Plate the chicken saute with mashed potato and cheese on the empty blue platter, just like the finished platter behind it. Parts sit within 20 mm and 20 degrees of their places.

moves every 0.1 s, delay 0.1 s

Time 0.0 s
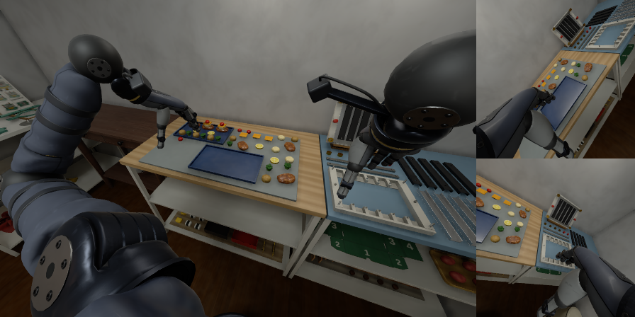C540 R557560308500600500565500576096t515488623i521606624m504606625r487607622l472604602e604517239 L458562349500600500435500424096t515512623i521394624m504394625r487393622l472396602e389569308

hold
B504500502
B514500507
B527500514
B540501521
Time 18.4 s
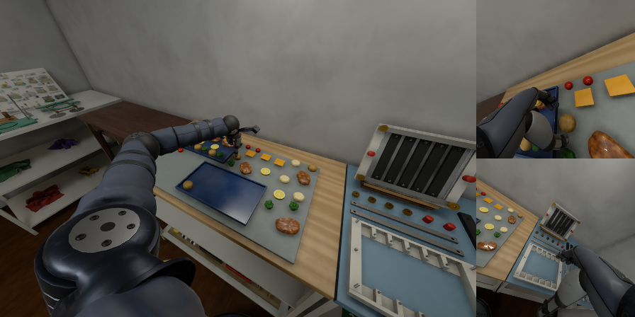C540 R575549257500600500565500576096t515488623i521606624m504606625r487607622l472604602e620520188 L498625417500600500492500400052t515487624i524420625m506420626r491460566l479461559e430571344

L500519500t500496500i500505500m500506500
L500519500t500496500i500505500m500506500
L501514500t500496500i500505500m500506500
L501509499t500496500i500505500m500506500
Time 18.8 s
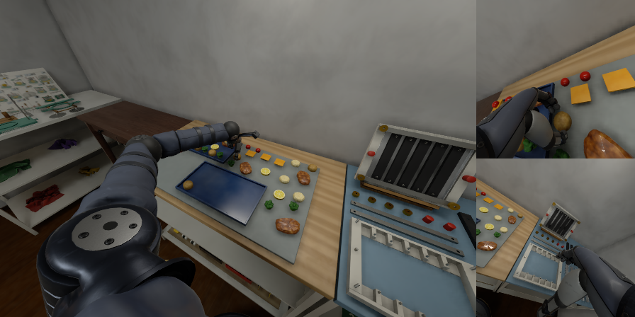C540 R575549257500600500565500576096t515488623i521606624m504606625r487607622l472604602e620520188 L498633417500600500492500400040t515482624i524426625m506427626r491460566l479461559e431574344

L500504499t500496500i500505500m500506500
Lt500501500i500502500m500500499
Lt500495499m500502498r500500499
Lt500493499i500502499m500503499r500500497l500500498
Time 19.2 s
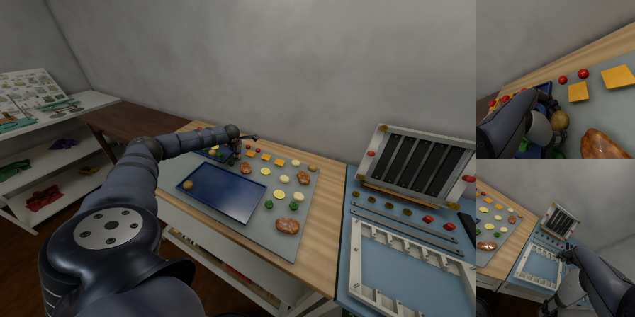C540 R575549257500600500565500576096t515488623i521606624m504606625r487607622l472604602e620520188 L498634417500600500492500400037t515482624i524430626m506430625r491460566l479461559e431574344

hold
Lr499500497l501500497
L500499501r499500497
L500494500r500500497l500499498
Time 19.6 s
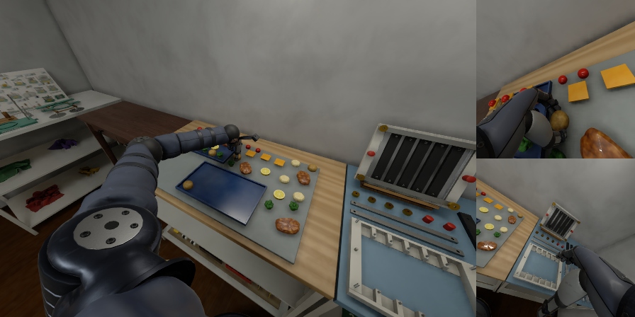C540 R575549257500600500565500576096t515488623i521606624m504606625r487607622l472604602e620520188 L498634417500600500492500400036t515481624i524430625m507430625r490460562l479461556e431574344

L500486499
L497477493500497500500
L493473485500494500500r500499499l500499498
L486477473500489500500
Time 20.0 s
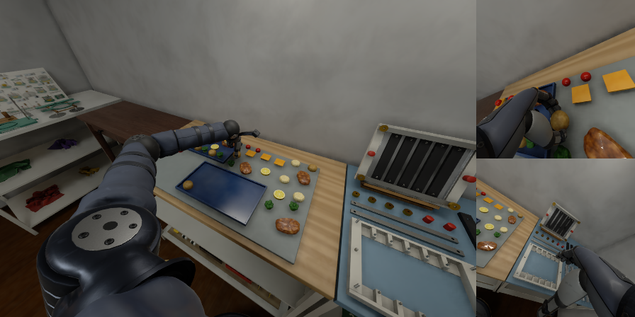C540 R575549257500600500565500576096t515488623i521606624m504606625r487607622l472604602e620520188 L496626414500600500496500400036t515481624i524430625m507430626r490459560l479460555e428571343

L482484463500485500500
L479493457499483501500
L478499456499483501500e479490490
L478503456499483500500
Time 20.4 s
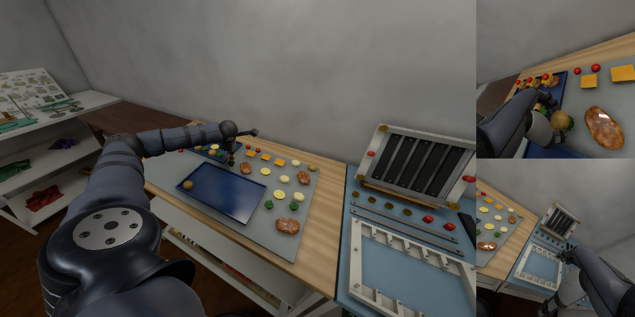C540 R575549257500600500565500576096t515488623i521606624m504606625r487607622l472604602e620520188 L488622397500600501520501402036t515481624i524430625m507430626r490459560l478459553e419568339

L479503456499482500500
L478504456499482500500
L478504456499483500500
L478505455499483501500
